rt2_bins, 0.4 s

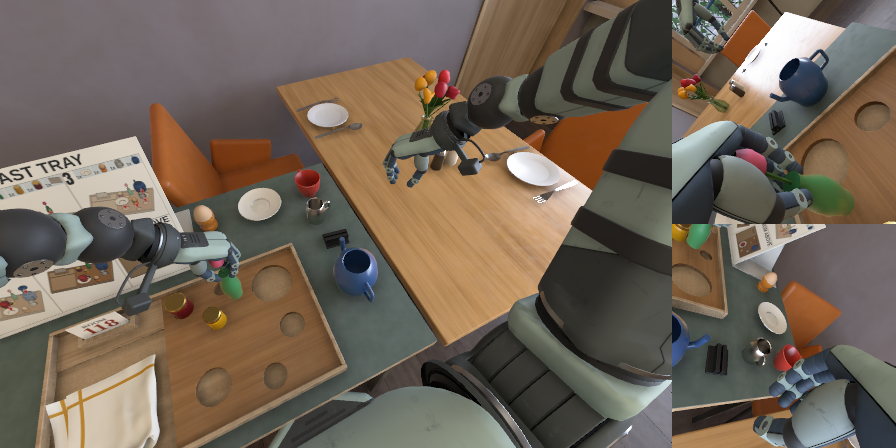R 429 -331 203, -1 0 -100, 76 65 0, 20, tips 13 23 105, 18 56 106, 3 55 105, -10 56 102. L 423 41 135, -4 -1 -100, -11 99 -1, 11, tips 13 -25 104, 19 -49 105, 3 -48 105, -11 -44 102. Base. Head -26 53. Camera 120 -33 603, 54 -26 -80, -44 -90 0

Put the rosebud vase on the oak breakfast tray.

0 128 128 128 128 128 128 192 128 128 128 128 128 128 128 128 128 128 128 128 158 152 114 128 128 128 255 128 128 128 128 128 128 128 128 128 128 128 128 128 128 128 128 128
